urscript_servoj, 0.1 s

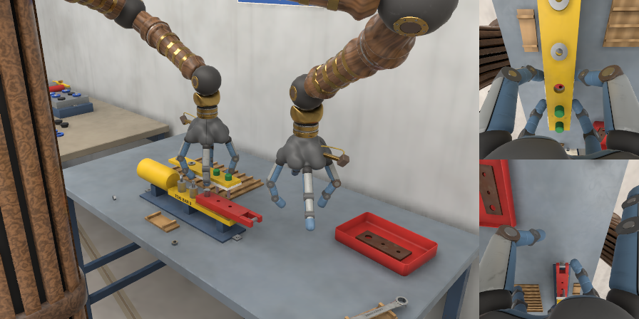R joints 63 85 -129 121 63 -60 -69, 489 -319 200, 0 0 -100, -71 70 0, 79, tips 0 -50 179, 144 0 160, 0 49 179, -145 0 159. L joints 26 74 -121 113 61 -70 -38, 468 13 178, 0 1 -100, 71 70 0, 80, tips 0 50 178, 50 -1 178, 1 -49 178, -49 2 178. Torso joints 633. Base. Camera -339 -927 735, 65 65 -38, 71 -71 0
servoj([1.1062, 1.4838, -2.2516, 2.1059, 1.0919, -1.0473, -1.1986]) # right
rq_move(152) # right
set_thumb([0.000, -0.050, 0.179]) # right
set_index([0.144, 0.000, 0.160]) # right
set_middle([0.000, 0.049, 0.179]) # right
set_ring([-0.145, 0.000, 0.159]) # right
servoj([0.4551, 1.2832, -2.1157, 1.9777, 1.0631, -1.2265, -0.6652]) # left
rq_move(151) # left
set_thumb([0.000, 0.050, 0.178]) # left
set_index([0.050, -0.001, 0.178]) # left
set_middle([0.001, -0.049, 0.178]) # left
set_ring([-0.049, 0.002, 0.178]) # left
set_torso([0.633])
set_base([0.000, 0.000, 0.0000])

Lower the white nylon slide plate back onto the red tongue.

servoj([1.1061, 1.4824, -2.2529, 2.1051, 1.0899, -1.0467, -1.1983]) # right
rq_move(151) # right
set_index([0.147, 0.000, 0.156]) # right
set_middle([0.000, 0.050, 0.179]) # right
set_ring([-0.146, 0.000, 0.158]) # right
servoj([0.4516, 1.2710, -2.1253, 1.9647, 1.0489, -1.2208, -0.6649]) # left
rq_move(171) # left
set_thumb([0.000, 0.037, 0.174]) # left
set_index([0.031, 0.011, 0.171]) # left
set_middle([-0.010, -0.032, 0.172]) # left
set_ring([-0.032, -0.010, 0.172]) # left
set_torso([0.634])
